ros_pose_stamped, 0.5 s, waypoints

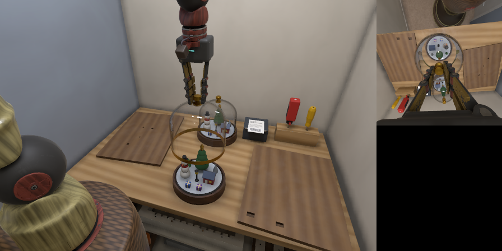R 420 -237 388, 8 -1 -100, 11 99 0, 24. Base. Camera -164 -379 668, 81 24 -54, 27 -96 -3
pose: {position: {x: 0.4204, y: -0.2366, z: 0.3885}, orientation: {x: 0.057, y: 0.998, z: -0.003, w: 0.041}}
gripper: {position: 0.0241}
base: {forward: 0.0000, left: 0.0000, turn_left: 0.000}

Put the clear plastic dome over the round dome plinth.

pose: {position: {x: 0.4211, y: -0.2376, z: 0.2777}, orientation: {x: 0.057, y: 0.998, z: 0.000, w: 0.040}}
gripper: {position: 0.0147}
